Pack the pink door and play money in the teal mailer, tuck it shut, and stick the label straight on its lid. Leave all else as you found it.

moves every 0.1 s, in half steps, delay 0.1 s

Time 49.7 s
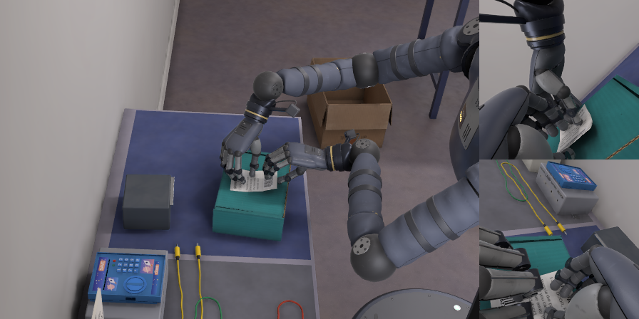C539 R516783588514598483426499433020t515529624i521565625m504563625r487564621l472567609e592748657 L534779586440580499579559482022t515472624i521435625m504434626r487434622l472432609e578759501

R502512502m500506502 L532472464500500498500e500494470
R508498502 L521464439506500492500e499486442
R518482497 L506462418513500483500e504480414
R546480490500500500500 L493466406517500479500e513474397
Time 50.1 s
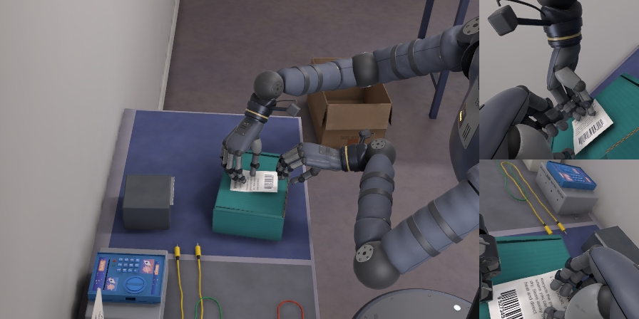C539 R517783589514598484426500433022t515529624i521565625m504567626r487567622l472567609e592748658 L541774578442582500581557483022t515472624i521435625m504434626r487434622l472432609e579758494

R569488488502500502500m500497499r500497499 L489466404517500477500t500504500i500495500m500496499r500495500l500495500e518464391
R562510493m500496499r500496499 L489468408517500477500t500513500i500486500m500487499r500489500l500487500e525456393
R534522496m500496499r500496499 L488470415517500479500t500521500i500479500m501484500r500482500l499480500e529452398
R512524497502500500500e510504507 L489480433513500483500t500525500i500475500m501478501r500477500l499478497e528458420
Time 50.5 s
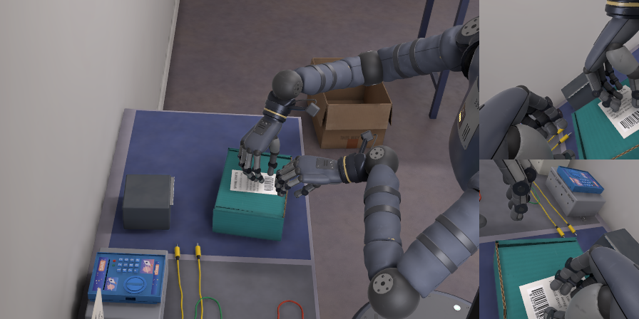C539 R528781587513598485426500433022t515529624i521565625m504567626r487567622l472567609e597750663 L540767558457589511589544489032t515477624i521429625m504429625r487429622l472426610e583751470

R504518500504500504500 L492486452507500490500t500520500i500482500m500480500r500480500l500484496e521468447
R504514500512500509500 L497492476504500496500t500511500e511480473
R506512500521500515500
R504512500523500517500
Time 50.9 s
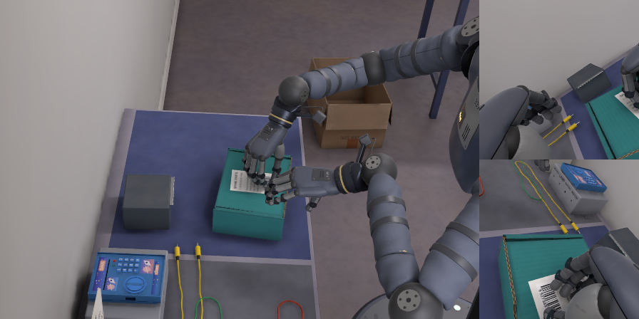C539 R530784586509599489426499433020t515529624i521565625m504564625r487564622l472567609e599750664 L539763547465592518592537492083t515502624i522404626m504404625r487404622l472404607e587743457

R502508500521500515500
R502490502512500509500
R502470508504502504500
R510454530494510502500
